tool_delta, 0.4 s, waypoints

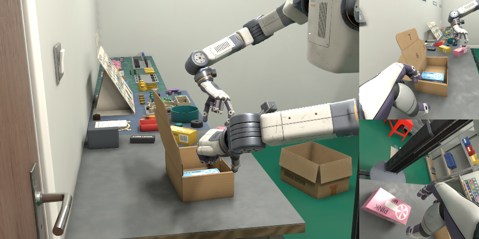R 121 482 1601, -15 97 -22, 83 0 -56, 76, tips 15 1 124, 23 92 126, 7 92 126, -10 40 66, -21 39 59. L 97 429 1081, 16 84 52, 72 26 -64, 57, tips 14 -11 124, 23 -82 126, 6 -83 125, -10 -40 67, -21 -39 60. Base. Camera 582, -1 28 96, 100 2 0

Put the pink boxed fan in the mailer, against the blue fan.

R539491496497500487502t500499500i500501500m500501500r500500500l500500500 L500500500500500500501t500500500i500500500m500500500r500500500l499500500 B500500500
